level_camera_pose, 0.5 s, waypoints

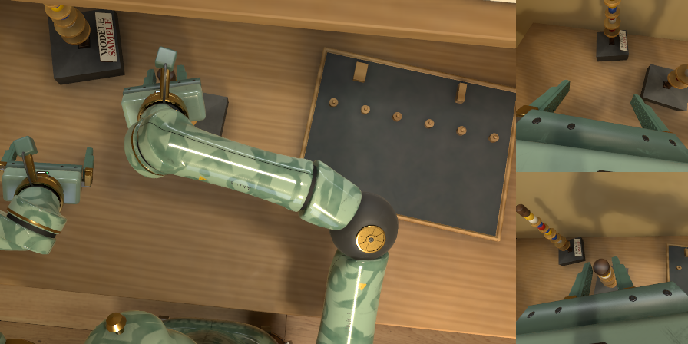R -143 842 318, -10 70 70, 99 0 15, 36. L -350 936 215, -17 73 66, 97 24 -1, 110. Base. Camera 1154, 0 98 19, 100 0 0
R464710330490570570599500515036 L413734304483573566597524499110 B500500500

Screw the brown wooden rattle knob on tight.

R464711330434571525535500594036
